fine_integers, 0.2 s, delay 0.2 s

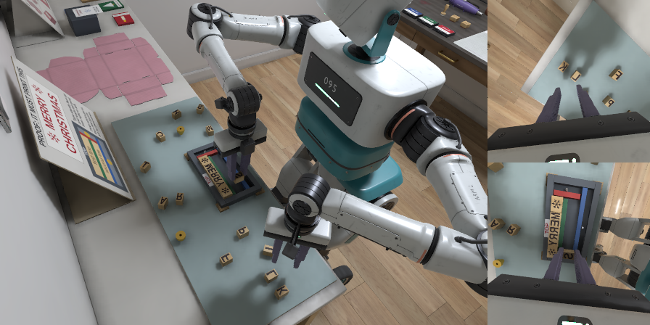R 379 -21 877, 0 -1 -100, -100 -5 0, 27. L 393 257 874, 0 0 -100, 76 -65 0, 40. Base. Camera 693 503 1626, -35 -56 -75, -88 47 7
37907,-2106,87729,22664,-21616,49,2724,39294,25730,87418,-28533,-13099,-42,4015,0,0,0

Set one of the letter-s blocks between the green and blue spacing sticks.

38152,-518,87244,22817,-21628,-11,2315,39299,25707,87429,-28544,-13103,-36,4067,0,-4,-2
